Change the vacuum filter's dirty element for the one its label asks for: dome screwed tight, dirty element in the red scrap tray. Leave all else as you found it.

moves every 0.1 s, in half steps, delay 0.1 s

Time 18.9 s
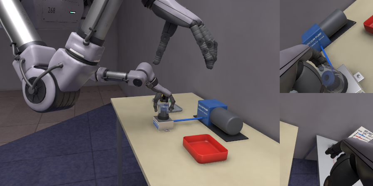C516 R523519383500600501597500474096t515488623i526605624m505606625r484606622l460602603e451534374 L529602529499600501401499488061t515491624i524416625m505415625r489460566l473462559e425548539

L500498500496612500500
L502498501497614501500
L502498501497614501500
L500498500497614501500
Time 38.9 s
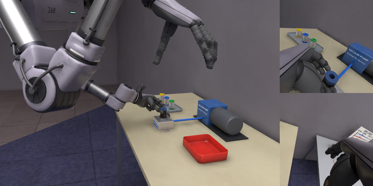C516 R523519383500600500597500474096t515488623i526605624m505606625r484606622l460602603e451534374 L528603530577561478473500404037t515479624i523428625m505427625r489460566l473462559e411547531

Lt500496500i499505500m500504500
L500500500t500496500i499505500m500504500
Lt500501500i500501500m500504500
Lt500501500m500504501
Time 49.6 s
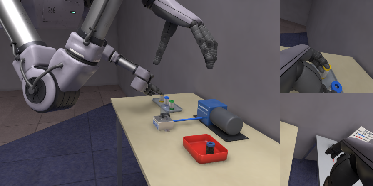C516 R523519383500600500597500474096t515488623i526605624m505606625r484606622l460602603e451534374 L532603608582553521525500403050t515486624i523421625m505421625r489460566l473462559e439526578

L501500498
hold
L503502499t500498500i500501500m500501500
L512516502t500495500i500504500m500505500
L523532507i500502500m500502500
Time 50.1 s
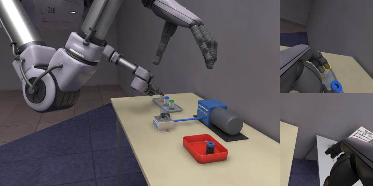C516 R523519383500600500597500474096t515488623i526605624m505606625r484606622l460602603e451534374 L533603608582553521525500403049t515485624i523421625m505421625r489460566l473462559e439526578

L533542508t500499500
L538544508t500498500i500503500m500502500
L534538506t500496500i500505500m500505500
L524526505
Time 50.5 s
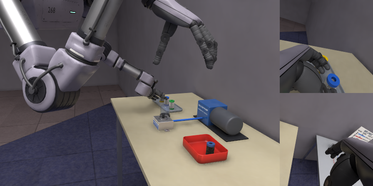C516 R523519383500600500597500474096t515488623i526605624m505606625r484606622l460602603e451534374 L540612610582553521525500403042t515482624i523425625m505424625r489460566l473462559e446532570

L513514505t500496500i500505500m500505500
Lt500496500i500505500m500505500
L500500500t500496500i500505500
Lt500496500i500505500m500505500
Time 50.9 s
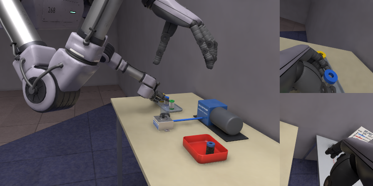C516 R523519383500600500597500474096t515488623i526605624m505606625r484606622l460602603e451534374 L542614610582553521525500403031t515477624i522431625m505431625r489460566l473462559e451535566

Lt500501500i500505500m500505500
Lt500497500i500501500m500501500
L500496500t501489498i500503499m500502499r500500498l500500499
L500478500t502481495i500505498m500504497r500500497l500500497
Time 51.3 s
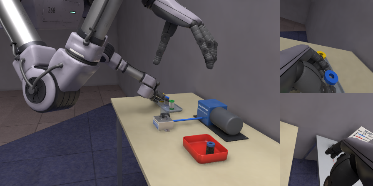C516 R523519383500600500597500474096t515488623i526605624m505606625r484606622l460602603e451534374 L542614610582553521525500403029t515477625i522434626m505433626r489460566l473462559e451535566

L499454502t502481495i499508498m500507497
L499438502506508502500i499510497m500509497r500500497
L501432498514520503500i499511497r500500497l500500498
L497430484521536508500l500500498
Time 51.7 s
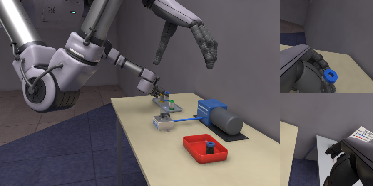C516 R523519383500600501597500474096t515488623i526605624m505606625r484606622l460602603e451534374 L542605610582554520522503402026t515473624i522433625m505433625r489460562l473462556e447530573

L494426466526548512500r500500497l500500498
L488444436521548512500l500499498
L486468407515544510500t501483495r500499497l500499498
L484488389508536507500
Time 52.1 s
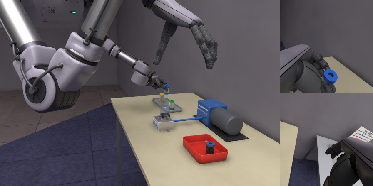C516 R523519383500600501597500474096t515488623i526605624m505606625r484606622l460602603e451534374 L540592600581558503491518402026t515474624i522433625m505433625r489460559l473462554e439518584

L483494387503532503500r500499498l500499498
L482494389498526499500
L480496388496520499500
L480496388493514497500r500498499l500499499
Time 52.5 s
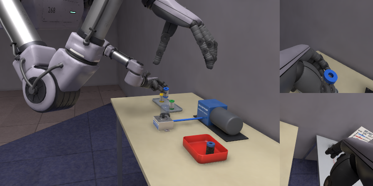C516 R523519383500600500597500474096t515488623i526605624m505606625r484606622l460602603e451534374 L536590576579560488470520407026t514474624i522433625m505433625r488459557l472460552e432518584

L482496389489512496500
L481496386487506495500
L481496386485502494500
L481500390483496494500
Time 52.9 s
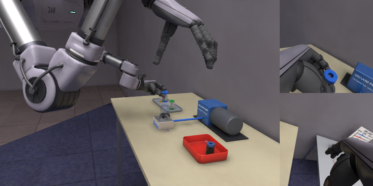C516 R523519383500600500597500474096t515488623i526605624m505606625r484606622l460602603e451534374 L532590553579557479466514407026t514474624i522433625m505433625r488457556l472460551e424526576

L482502395481494495500
L485512409481490499500
L488522434484490503500
L495528462490492503500
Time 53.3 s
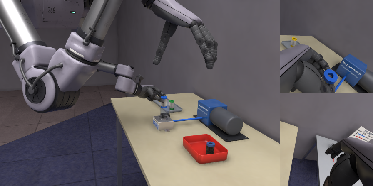C516 R523519383500600500597500474096t515488623i526605624m505606625r484606622l460602603e451534374 L529591533582553477471503404026t514474624i522433625m505433625r488457556l472460551e415538557

L496528482
L498518495
L500506500
hold
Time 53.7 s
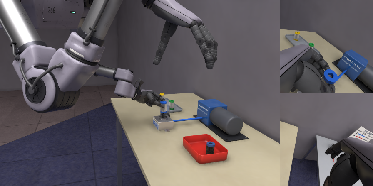C516 R523519383500600500597500474096t515488623i526605624m505606625r484606622l460602603e451534374 L528595529582553477474500404026t514474624i522433625m505433625r488457556l472460551e413542548

hold
hold
L497504501
L496508500
L496512500
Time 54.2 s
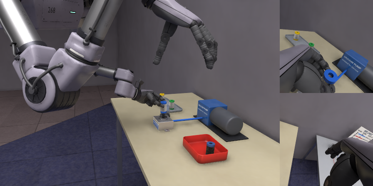C516 R523519383500600500597500474096t515488623i526605624m505606625r484606622l460602603e451534374 L528596529582553477473500404026t514474624i522433625m505433625r488457556l472460551e413542548

L498512499
L502510501t503483495
L500510500
L500512500
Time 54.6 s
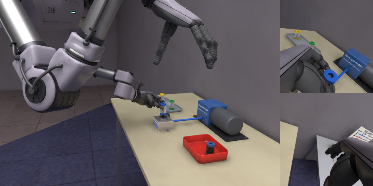C516 R523519383500600500597500474096t515488623i526605624m505606625r484606622l460602603e451534374 L528598529582553477473500404026t515474624i522433625m505433625r488457556l472460551e413542547

L500512500
L500512500
L500512500
L498512499
